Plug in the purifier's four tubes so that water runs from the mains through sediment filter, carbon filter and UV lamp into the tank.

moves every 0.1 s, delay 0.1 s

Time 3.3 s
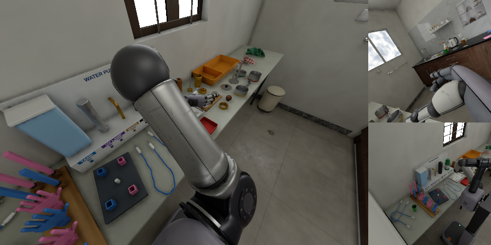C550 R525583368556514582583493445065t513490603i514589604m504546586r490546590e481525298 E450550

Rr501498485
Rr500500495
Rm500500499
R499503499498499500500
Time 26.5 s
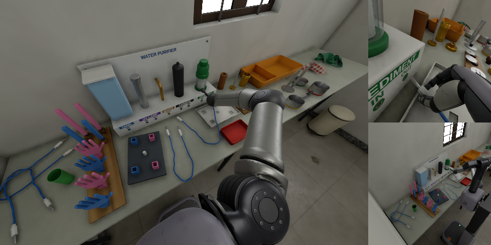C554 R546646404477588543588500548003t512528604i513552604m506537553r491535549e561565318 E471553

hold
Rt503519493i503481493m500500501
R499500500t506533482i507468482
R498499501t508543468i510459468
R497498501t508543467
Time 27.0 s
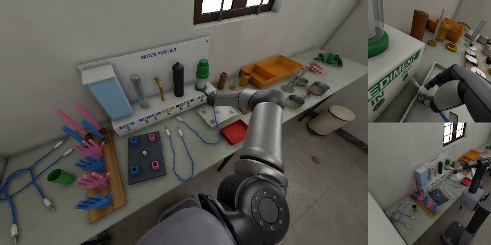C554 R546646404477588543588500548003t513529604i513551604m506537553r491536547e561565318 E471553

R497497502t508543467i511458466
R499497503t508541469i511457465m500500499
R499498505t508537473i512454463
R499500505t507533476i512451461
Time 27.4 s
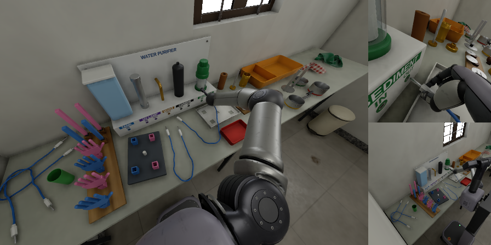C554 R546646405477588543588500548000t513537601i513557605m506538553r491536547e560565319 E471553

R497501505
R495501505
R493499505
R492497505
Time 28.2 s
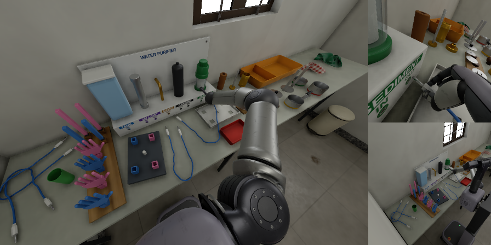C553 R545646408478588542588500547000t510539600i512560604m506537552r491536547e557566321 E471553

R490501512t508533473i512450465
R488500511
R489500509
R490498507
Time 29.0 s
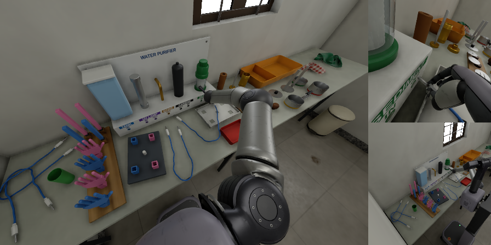C553 R544646410478588542589500546000t508546596i511564604m506538552r491536547e554567322 E471553

R489501511t512524481i513446465
R488502511
R488502510
R488500508
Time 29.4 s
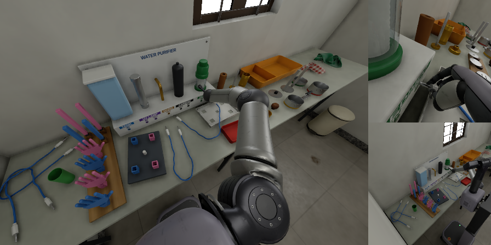C553 R543646413478588543589499546000t502547594i513561604m505538552r491536547e552568323 E471553

R494499506t518523483i509454466
R494497506i508462470
R496498508t515521485i498504510
R494501510t514520486i495515523
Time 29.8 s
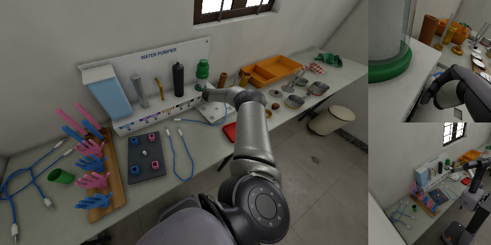C553 R541646414478588542588500547000t504551592i522512573m506539552r491536547e550569323 E471553

R495504508t510518488i496511517
Ri498508511m500498500
R499502501i499505506
Ri500504505
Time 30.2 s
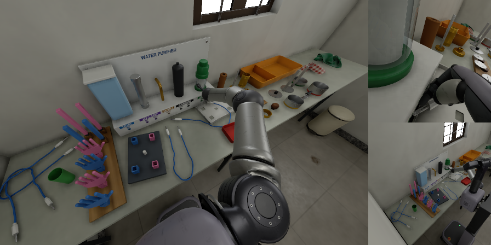C553 R540645416476587543587500549000t510556592i520513583m506540553r491536547e549570325 E471553

R500502501i500505506m500498500
Rt508515487i501505505
Rt508514487i501505506
Rt506510491i500508509m500500499r500501498
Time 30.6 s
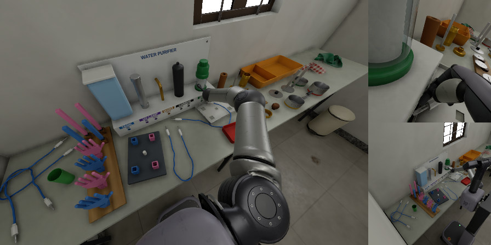C553 R541646415476587543587500549000t509556591i521514583m506540553r491536547e550569323 E471553

Rt504504497i499513513
Rt503498502i499519516m499501498
Rt502492505i499522518r500501498
Rt501487507i501524516m500501498
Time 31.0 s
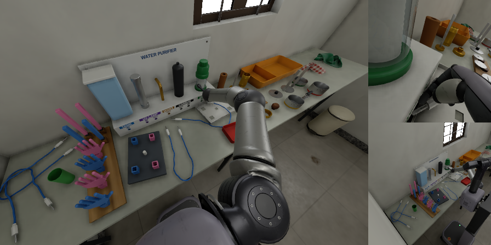C553 R541645415476587543587500549000t509555591i519517587m505541553r491537546e550569324 E471553

Rt501481509i506524514m500501498
Rt500478509i505526514m500499499r500501500
Rm500497501r500499502
Rt500490503m500497502r500499504
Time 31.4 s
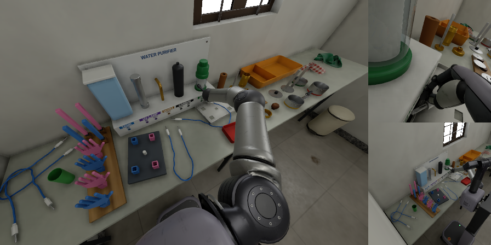C553 R541646415477587543588500548000t508541599i516528596m505541552r491537545e550569324 E471553

Ri502521509m500497503r500498504
Rm500499503r500499504
hold
Rm500500502
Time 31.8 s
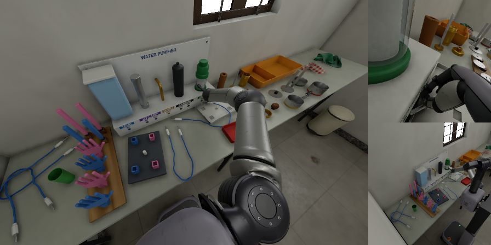C553 R541646415477588542587500548000t507534600i516530598m505537555r491535549e551569324 E471553

hold
hold
hold
hold
hold
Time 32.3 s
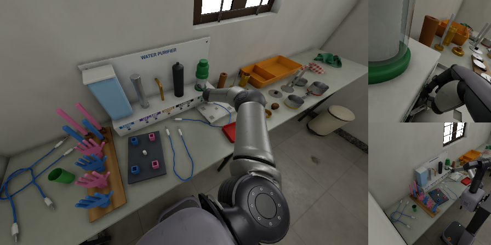C553 R542646415477588542587500548000t507534601i516530598m505537557r491535550e551569324 E471553

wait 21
Rt501497501
Ri503520509
hold
hold
hold
hold
hold
Re492498502
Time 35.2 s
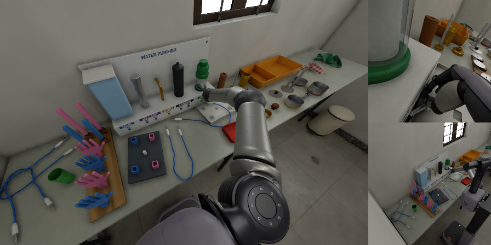C553 R542646415477588542588500548000t507533601i516530598m505537557r491535550e551569324 E471553

Re488495503
Re483492504
Re480492505
Re478491504
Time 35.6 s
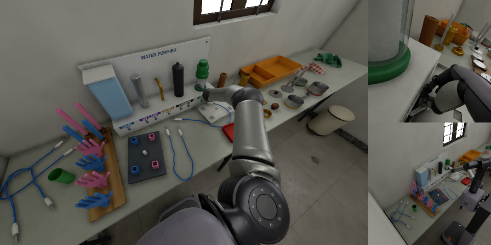C553 R541646415477588542587500548000t507533601i516530598m505537557r491535550e548567325 E471553

Ri503521509e477491503
R498498503t500494501i503522509m500499501r500499501
R500495499t500489502i502527510m500499503r500499503
R504491495500499500500t500484502i502531510m500500505r500499504
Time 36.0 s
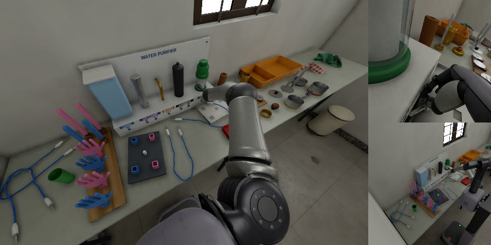C553 R542646414477588542587500549000t506531601i517532599m505537557r491534551e543564325 E471553

R507488491500496500500t502488501i500528507r500500504
R512489490500489500500t502493501i497523503m500500503r500500503
R515491492500481500500t503498501i496514500
R517493493500474500500t503500501i498501499
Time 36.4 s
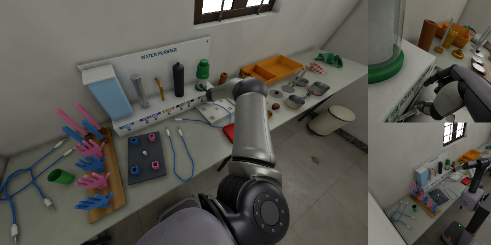C554 R544642411474588541584500555019t508518603i516562607m505537562r491534555e547558322 E471553

R517494495500469500500t502501501i499496499
R517495496499466500500t502502501
R517495498500465500500i499497500
R517494498500465500500i499498500
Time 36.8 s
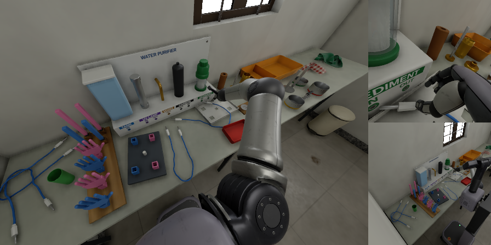C553 R549641409461588528559500581017t511519604i514560606m505536563r491534556e555556319 E471553

R517494498500466500500t501501500
R515494498500469500500
R512495498499473500500
R508496498500480500500
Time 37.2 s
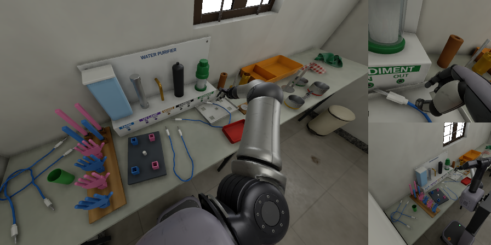C554 R555639409454588512525500597015t512520604i513559606m505536562r491534556e557560319 E471553

R505497498500486500500
R503498498
hold
Rt501500500
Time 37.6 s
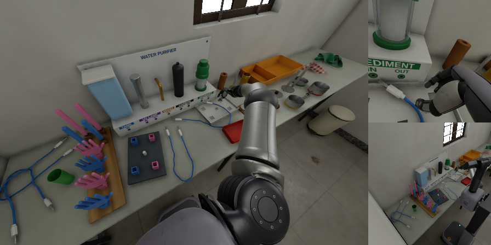C554 R557638408453588504509500600015t512520604i513559606m505536562r491534556e557566320 E471553

hold
hold
Ri499500500
hold
R498499499
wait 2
R498498499
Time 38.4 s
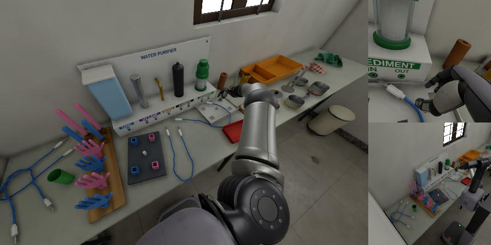C554 R557639408452588504509500600015t513520604i513559606m505536562r491534556e557567320 E471553

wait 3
R496502499500499500500
R492505498500498501500
R485511497
R479515497500497502500
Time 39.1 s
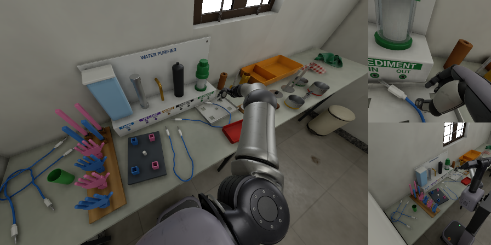C554 R556639408452588504508500600015t513520604i513559606m505536562r491534556e557567320 E471553

R477518496
R479518497500497501500
R483517498
R487515499
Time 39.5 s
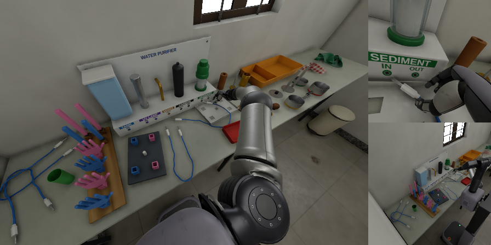C554 R549645407450587502506501600015t513520604i513559606m505536562r491534556e555570321 E471553

R490513499
R492510499
R495506498
R497502499
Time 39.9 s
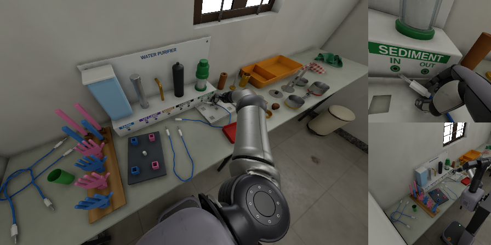C554 R545650407450587502505501600015t513520604i513559606m505536562r491534556e553574322 E471553

hold
Ri500499499
hold
hold
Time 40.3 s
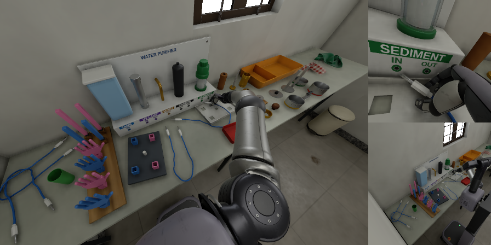C553 R545650408450587502505500600014t513520604i513559606m505536562r491534556e553574322 E471553

Rt500504500i500495500
Ri500496500
Ri500496500
Rt500503500i500495500
Rt499503500
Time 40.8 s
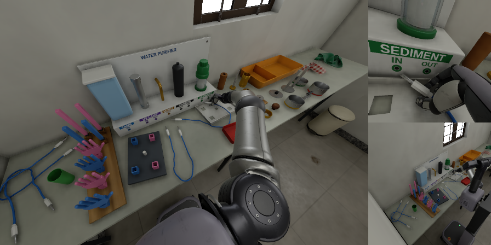C553 R545650408450587502505500600009t513524604i513555605m505536562r491534556e553574322 E471553

Ri500495500
Rt499503501i500494500
Rt500503500i501494500
Rt500504500
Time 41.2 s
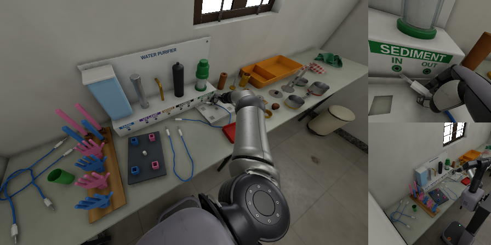C553 R545650408450587502505500600004t513526605i513551606m505536562r491534556e553574322 E471553

Rt500505499i501494498
Rt501513496i502487495m500500498r500500498
Rt501520492i503480491m500500497
R501498499t502522491i504480490r500500497
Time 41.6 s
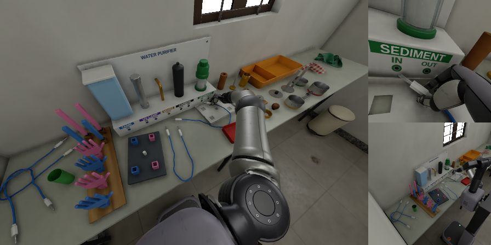C553 R545650408450587502505500600002t513528605i514548605m505536562r491534555e553574322 E471553

R503492499i503480491m500500497
R508483496500504500500t501508497i501492496m500500497r500500498
R512478489500509499500t501503499i500497499r500500498
R516479482500517498500m500500497r500500498
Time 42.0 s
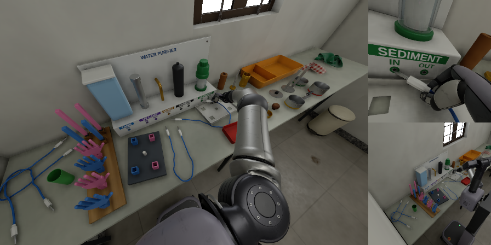C554 R546648407450587503507501600000t512534602i515541603m505536558r492534552e554572321 E471553

R517484475499525497500t501500502i499501502m500500505r500500504
R513489472498531495500
R507491474496534494500i500499500
R501491479494535493500t501504500i501495498e512480487
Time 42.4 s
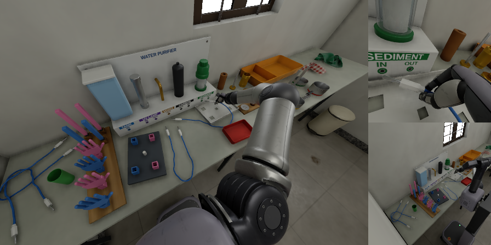C553 R552643401456589516535501594000t512533604i514544606m505536561r492534555e564558316 E471553

R498489485493535492500t501506500e494480497
R497489488492535491500i500497500e479481506
R497490490493535491500t500507500
R495496495494532492500t501507498
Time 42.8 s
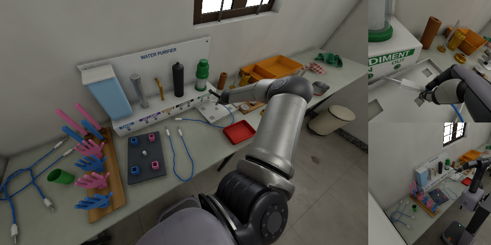C554 R552640396472593523569503572000t512535606i514544605m505536562r491534556e565551313 E471553

R493504503495526494500t502513495i502489496m500500498r500500497
R491511509496517496500t501514495i502487495m500500497
R491514511498509498500t501513496
R494512509m500500497r500500498
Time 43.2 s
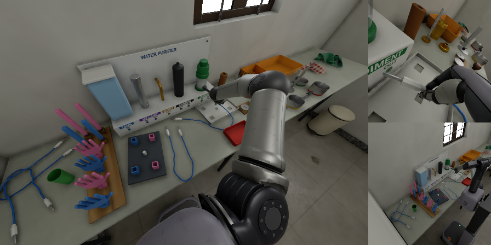C554 R551641397486596524587501550000t512536605i514544606m505537560r492534553e554550318 E471553

Rm500500497r500500498
Rr500500498
R499499500m500500497r500500498
Rr500500498
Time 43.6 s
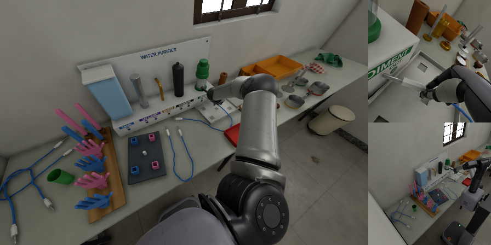C554 R550644399486596524588500548000t512537605i514544606m505537557r492534551e551554320 E471553

Rm500500498r500500498
Rm500500498r500501498
Rm500500498r500501498
Rm500501498
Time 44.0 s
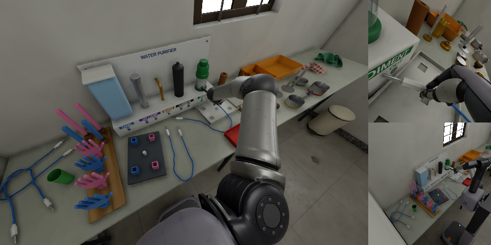C554 R550644399486596524588500548000t512537605i514545606m505537555r492535549e550554321 E471553

Rr500501499
R499499499r500501499
hold
hold
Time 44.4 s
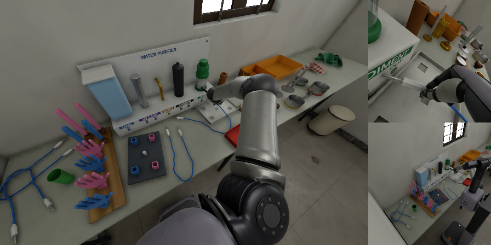C553 R550644399486596524588500548000t512537605i514545606m505538553r491536547e550554321 E471553

hold
hold
hold
hold
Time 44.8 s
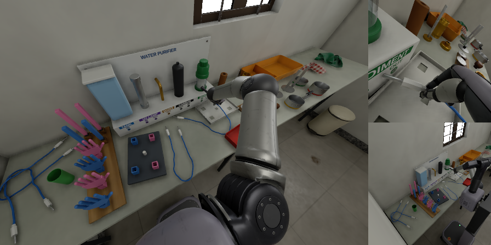C553 R550644399486596524588500548000t512537605i514545606m505538553r491536547e550554321 E471553

R502499500499498499500
R505500501498496498500
R511501503496491497500
R516503504494487496500
R520504505494485495500
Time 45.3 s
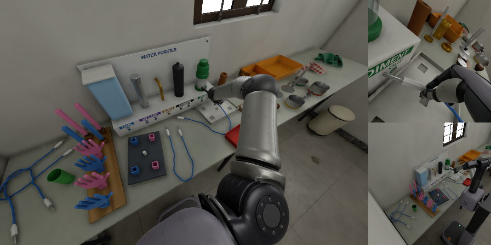C554 R551644400487597522585500552000t512537605i514544606m505538553r491536547e551555320 E471553

R519506504494485495500
R516509503496489496500
R512510502497493498500
R509511500
